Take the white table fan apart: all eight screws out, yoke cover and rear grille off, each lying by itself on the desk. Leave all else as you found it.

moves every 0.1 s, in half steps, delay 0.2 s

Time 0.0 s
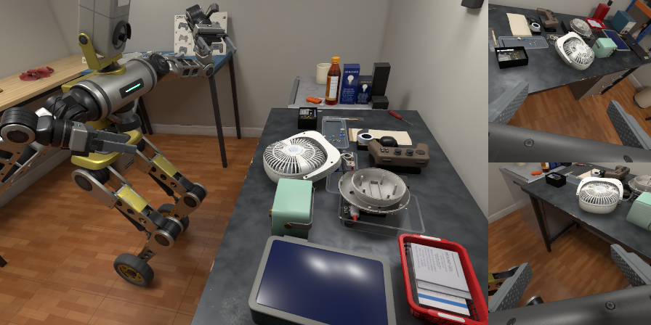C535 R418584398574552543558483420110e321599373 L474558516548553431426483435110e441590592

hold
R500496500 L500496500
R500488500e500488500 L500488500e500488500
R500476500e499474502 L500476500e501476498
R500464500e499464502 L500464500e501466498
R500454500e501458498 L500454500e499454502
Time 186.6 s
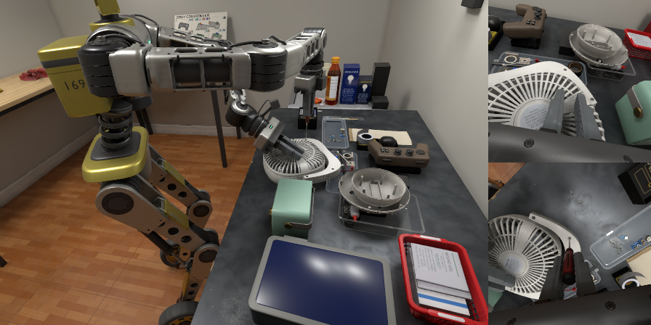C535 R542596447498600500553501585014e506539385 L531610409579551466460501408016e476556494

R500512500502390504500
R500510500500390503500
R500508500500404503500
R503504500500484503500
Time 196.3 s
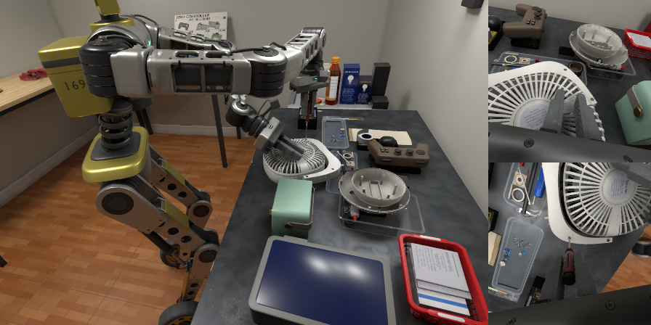C535 R541596448498600500409498460014e506542386 L531610409579551466460501408016e476556494

hold
hold
R500512497500454503500
R498514496500408503500
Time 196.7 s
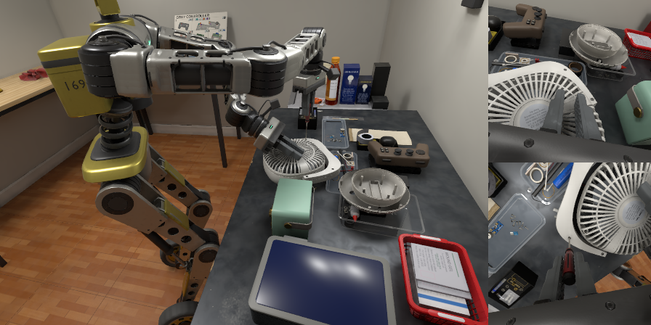C535 R541596448498600500432499426014e506542386 L531610409579551466460501408016e476556494

R498514496500388503500
R498514496500386503500
R501514496500386503500
R501514496502388504500
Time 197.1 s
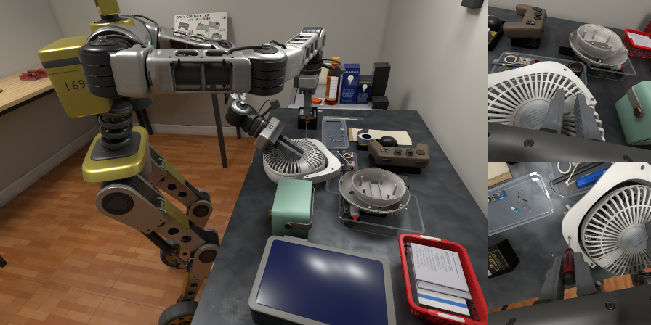C535 R541596447499600500478499402014e506541385 L531610409579551466460501408016e476556494

R501514496502388504500
R500514497502386501500
R500514497502386501500
R502514497500386503500
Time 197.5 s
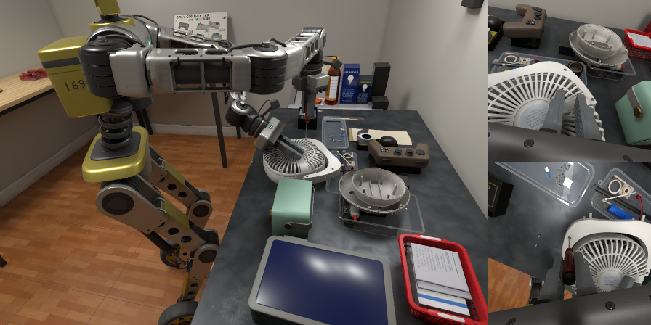C535 R541596447498600500557501418014e506540385 L531610409579551466460501408016e476556494

R502514497502386504500
R502514497500388503500
R501514498502388501500
R501514498500386503500
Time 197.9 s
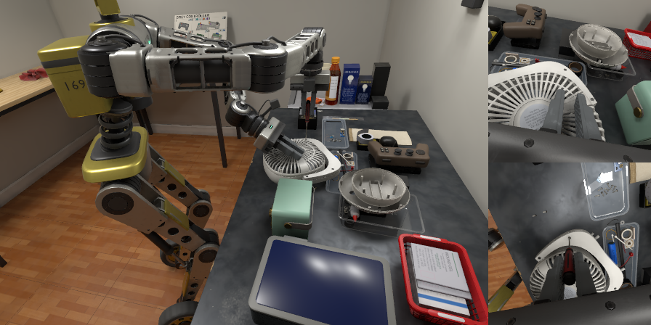C535 R542596447499600500599501486014e506540385 L531610409579551466460501408016e476556494

R501514498500386503500
R501514498500386503500
R501514498503386502500
R501514498502388504500
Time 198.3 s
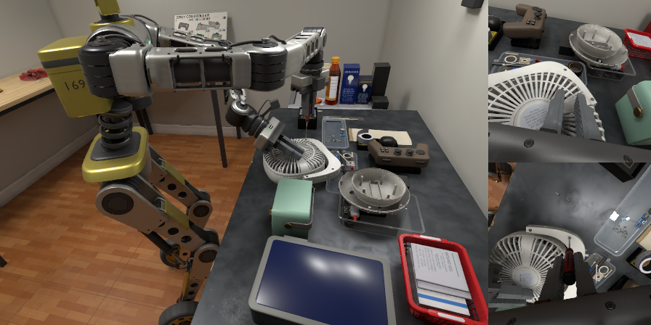C535 R542596447499600499578501563014e506539385 L531610409579551466460501408016e476556494

R500514500500388503500
R500512500502386501500
R500510500503386502500
R500508500502402504500
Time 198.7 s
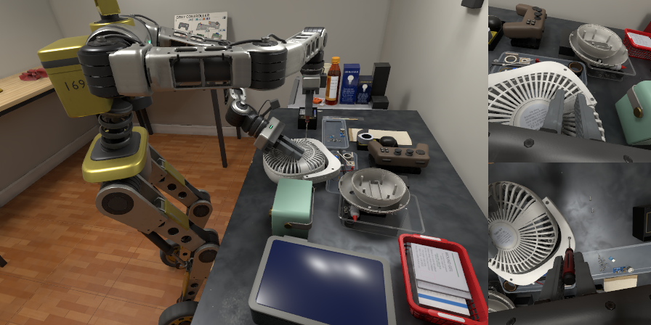C535 R542596447498600500507500600014e506538386 L531610409579551466460501408016e476556494

R502504501499482502500
R503502500499568502500
R504502498499612502500
R502502497497620500500
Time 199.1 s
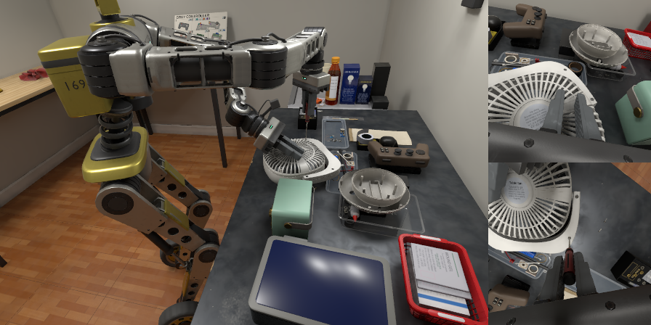C535 R542596448498600499454500589014e506538386 L531610409579551466460501408016e476556494

R501502498497620500500
R501502498497620500500
R501502498497622500500
R501502498496622499500
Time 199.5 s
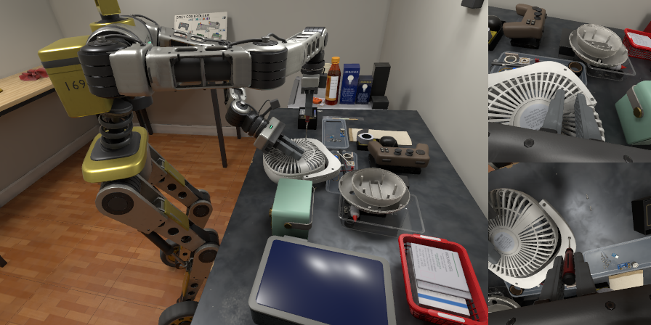C535 R542596447498600500537501593014e506538386 L531610409579551466460501408016e476556494

R500502500496620499500
R500502500498620499500
R500502500498622499500
R501502498497622500500
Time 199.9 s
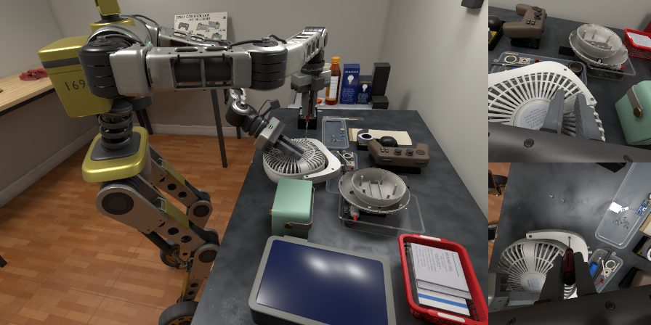C535 R542596447498600499595503530014e506539386 L531610409579551466460501408016e476556494

R500502500497622500500
R500502500497622500500
R502502501497620500500
R502502501497620500500
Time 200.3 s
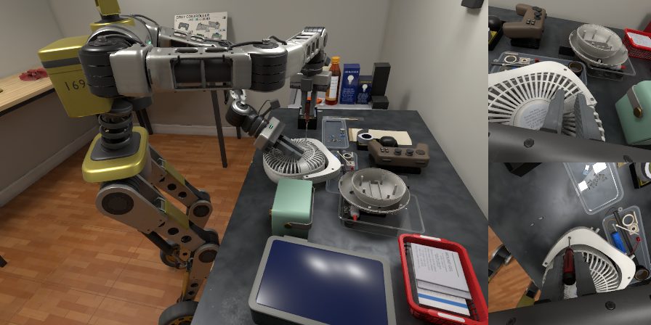C535 R542596447498600499583502444014e506539385 L531610409579551466460501408016e476556494

R502502501496622499500
R502502501496622499500
R502502501497622500500
R502502501497620500500
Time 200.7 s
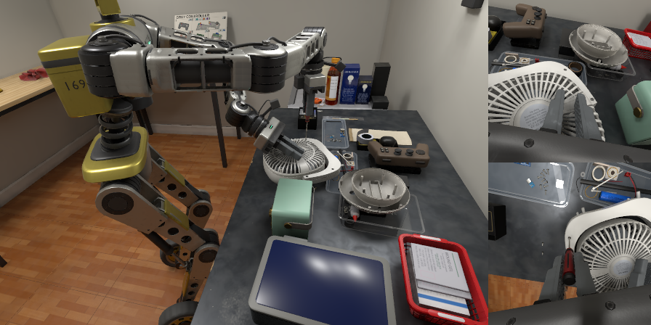C535 R541596447498600499508499400014e506540386 L531610409579551466460501408016e476556494

R503502500497620500500
R503502500497622500500
R503504500497622500500
R503506500497612500500
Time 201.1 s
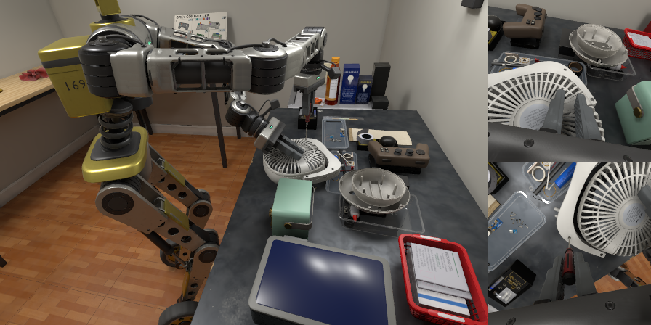C535 R542596448497600499427498432014e506541386 L531610409579551466460501408016e476556494

R500510500497570500500
R498512499498526499500
R497514498
R500514497500500503500
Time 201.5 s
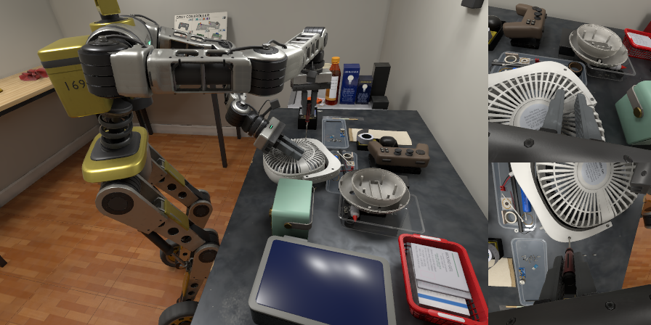C535 R542596448498600500400498500014e506541386 L531610409579551466460501408016e476556494

hold
hold
R498514499499450502500
R498514499500400503500
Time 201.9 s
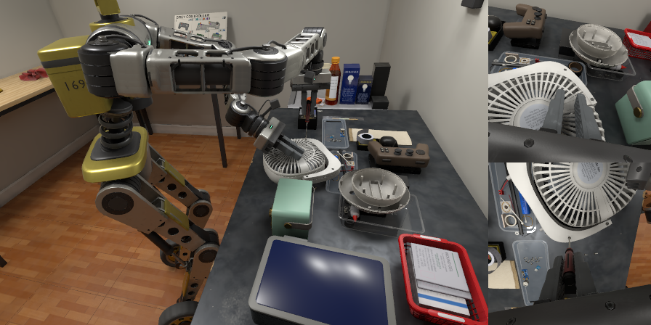C535 R542596448498600500400498502014e506541386 L531610409579551466460501408016e476556494

R497514498500378503500
R498512496502376501500
R498512496500376503500
R500514497500376503500
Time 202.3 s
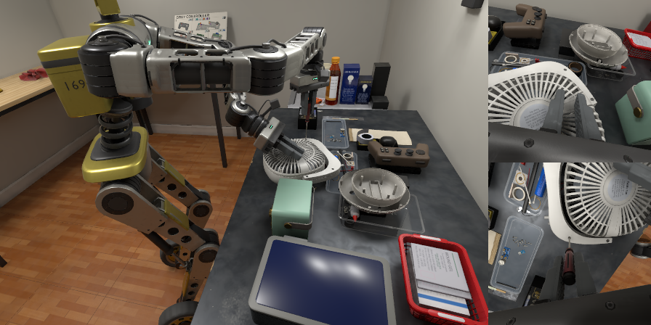C535 R541596448498600500415498448014e506541386 L531610409579551466460501408016e476556494

R500514497500376503500
R501512496502376504500
R501512496502376504500
R501512496502376501500
